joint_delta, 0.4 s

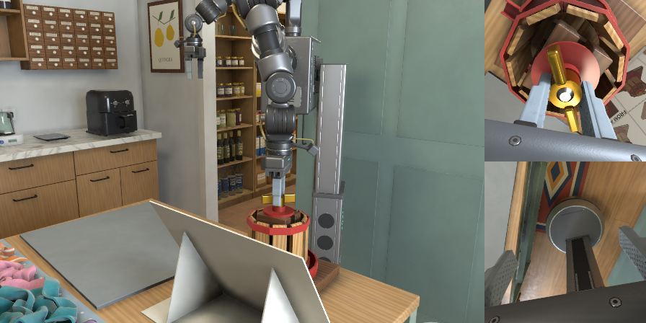R joints 148 -5 -132 100 -31 49 -160, 448 -11 521, 0 0 -100, 0 -100 0, 110. L joints 2 119 -113 119 17 2 -103, -32 630 226, 0 0 -100, 3 100 0, 30. Torso joints 909. Base. Camera -219 1647 563, 26 -94 -22, -96 -27 0

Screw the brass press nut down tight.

R500499500499500501500500 L497499508499493499498518 B500500500
